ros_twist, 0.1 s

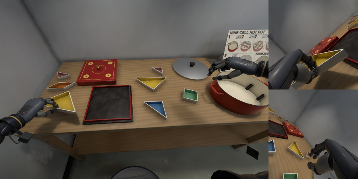R 476 -422 227, 37 33 -87, 64 58 50, 15, tips 15 32 125, 24 62 126, 6 62 125, -10 40 66, -21 39 60. L 460 350 102, 48 -16 -86, -82 27 -50, 0, tips 15 -38 124, 24 -53 125, 7 -53 125, -10 -42 56, -22 -41 51. Base. Camera 129 -8 559, 67 -7 -74, -11 -99 0

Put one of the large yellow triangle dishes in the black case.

right_twist: {linear: {x: 0.000, y: 0.000, z: 0.000}, angular: {x: 0.00, y: 0.00, z: 0.00}}
right_gripper: {position: 0.015}
right_thumb: {thumb_x: 0.000, thumb_y: 0.000, thumb_z: 0.000}
right_index: {index_x: 0.000, index_y: 0.000, index_z: 0.000}
right_middle: {middle_x: 0.000, middle_y: 0.000, middle_z: 0.000}
right_ring: {ring_x: 0.000, ring_y: 0.000, ring_z: 0.000}
right_little: {little_x: 0.000, little_y: 0.000, little_z: 0.000}
left_twist: {linear: {x: 0.043, y: -0.075, z: 0.025}, angular: {x: 0.02, y: 0.06, z: -0.74}}
left_gripper: {position: 0.000}
left_thumb: {thumb_x: 0.000, thumb_y: 0.000, thumb_z: 0.000}
left_index: {index_x: 0.000, index_y: 0.000, index_z: 0.000}
left_middle: {middle_x: 0.000, middle_y: 0.000, middle_z: 0.000}
left_ring: {ring_x: 0.000, ring_y: 0.000, ring_z: 0.000}
left_little: {little_x: 0.000, little_y: 0.000, little_z: 0.000}
cmd_vel: {linear: {x: 0.000, y: 0.000}, angular: {z: 0.00}}
